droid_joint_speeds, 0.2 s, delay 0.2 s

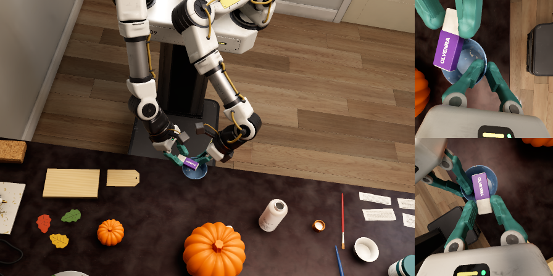R joints -5 50 9 98 66 27 60, 517 24 143, 21 57 -79, 95 -32 2, 20. L joints -47 79 -59 101 -67 -80 -171, 496 81 101, 16 -55 -82, -91 25 -34, 2. Torso joints 684. Camera 1098 3 1126, -55 8 -83, -7 99 14

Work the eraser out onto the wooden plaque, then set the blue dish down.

[0.48, -0.14, 0.08, 0.30, 0.44, -0.20, -0.30, 1.00, 0.11, 0.03, -0.02, -0.06, -0.03, -0.05, -0.03, 1.00, 0.000]
